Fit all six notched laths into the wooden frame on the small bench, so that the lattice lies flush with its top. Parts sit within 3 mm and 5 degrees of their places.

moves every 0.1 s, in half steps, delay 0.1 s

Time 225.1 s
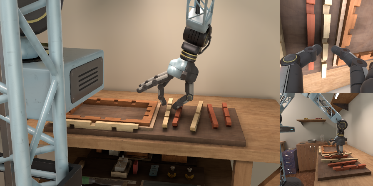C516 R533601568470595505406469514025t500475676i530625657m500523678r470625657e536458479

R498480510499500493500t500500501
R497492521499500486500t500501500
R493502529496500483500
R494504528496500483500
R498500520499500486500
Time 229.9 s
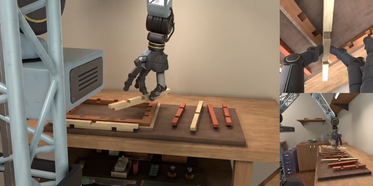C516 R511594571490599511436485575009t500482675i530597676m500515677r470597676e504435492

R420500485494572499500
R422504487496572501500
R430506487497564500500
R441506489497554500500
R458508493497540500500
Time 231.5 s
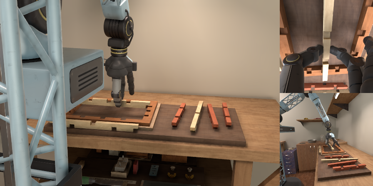C516 R484598566500599512516488598009t500482675i530597676m500515677r470597676e467430502

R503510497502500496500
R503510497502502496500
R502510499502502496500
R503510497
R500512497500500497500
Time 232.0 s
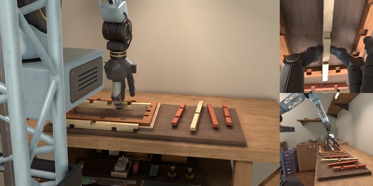C516 R485601566503599513516486598009t500482675i530597676m500515677r470597676e465431504

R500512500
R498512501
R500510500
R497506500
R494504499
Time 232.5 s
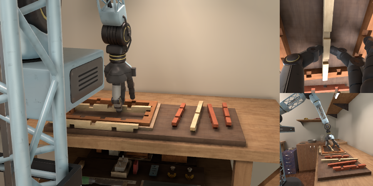C516 R485604566504599513516486598009t500482675i530597676m500515677r470597676e465433505

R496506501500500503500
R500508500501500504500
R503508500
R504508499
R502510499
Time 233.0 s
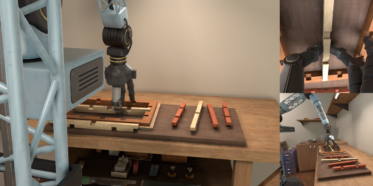C516 R485606566502599514516486598009t500482675i530597676m500515677r470597676e467434506

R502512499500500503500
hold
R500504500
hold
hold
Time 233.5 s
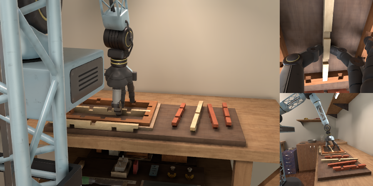C516 R485607566501599514516486598009t500483675i530598675m500515677r470597676e469435506

hold
Rt500514494i500499500m500478490
R502502499t500501500i500499500m500498500
Rt500499500i500500501m500501500
Ri500500501
R500502500t500499499
Rt500499500i500502499m500500499
Rt500496500m500502500
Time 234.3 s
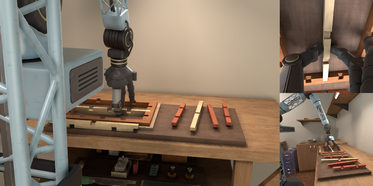C516 R485607566501599514516486598015t500480675i530598676m500518678r470597676e470435506

Rm500502499
R501498502i500502498m500502500
R501494502t500492500i500512492m500506500r500513492
R500482500t500490501i500515490m500509501r500517490
R500468500499500498500t500493501i500520486r500516490
R507462499499504498500i500515489r500515489
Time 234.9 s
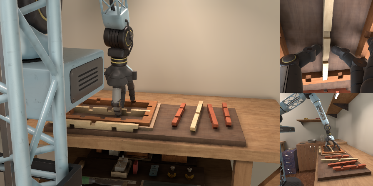C516 R485606566501599514516486598028t500473675i530607670m500524678r470607670e469434505

R521468501500510500500i500510492r500512491
R543478501500518500500t500499500i500505496r500509493
R565482501500528500500i500503497
R587486501500538500500e508504501
R605488505500546500500e512510505
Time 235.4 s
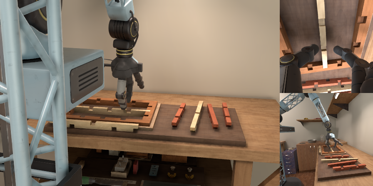C516 R495598566504599514531486594036t500469676i530623658m500528678r470624657e470430502

R618490504502550499500e516516507
R620490505502552499500i500501500e518518509
R621492502500554497500r500500499e517524512
R618492504500554497500e516530516
R618496504500552497500r500501499e515536519
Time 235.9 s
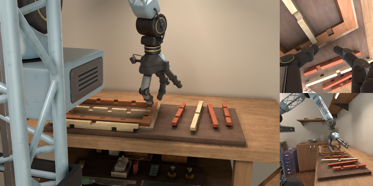C516 R521595567509599512566485574036t500469676i530626656m500528678r470624658e474434504

R619496503500552497500r500503497
R620498505500552497500r500503497
R620498505500552497500r500505496
R620500505500552497500
R619500503500552497500
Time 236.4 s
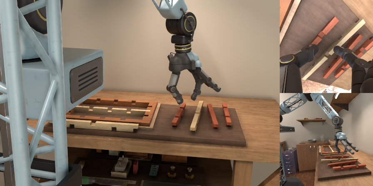C516 R551594568514599506592485537036t500469676i530625657m500528678r470620661e479445509

R615504504500550497500r500503497
R606504503500546497500
R589508502500540497500
R571508501500532497500r500503497
R550512501500522497500
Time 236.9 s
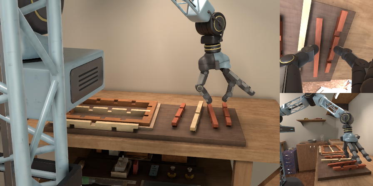C516 R580595568516599498598484493036t500469676i530625657m500528678r470622659e491465514

R531514503502512499500
R514516501502506499500
hold
hold
hold
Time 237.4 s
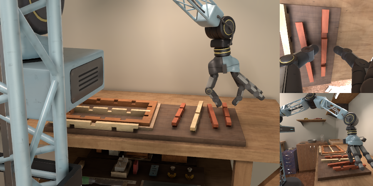C516 R586598569517599497597483484036t500469676i530625657m500528678r470622659e494470514

hold
R500516497t500502500m500498500r500503497
R500532497t500505500m500495500
R500538497t500509500m500492500
R500532500t500511500m500490500r500503497
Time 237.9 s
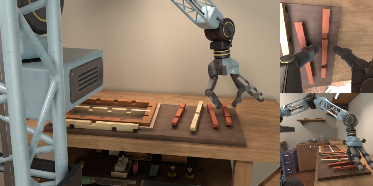C516 R586602568517599497597483484031t500472676i530625657m500525678r470622660e495473514

R500520500t500512500m500489500
R500512500t500506498i500499501m500490497r500502498
Rt500515494i500496504m500477490r500499500
Rt500523489i500492507m500465481r500496503
Rt500525488i500491507m500463479r500494505
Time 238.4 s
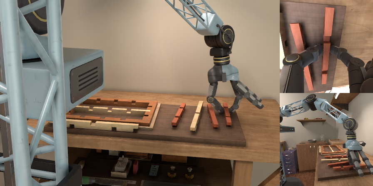C516 R586606568517599497597483484010t500482675i530622659m500515677r470618663e495474515

Rt500525488i500492507m500463479r500495504
Ri500492506r500496503
Ri500492505
Ri500492505r500497502
hold
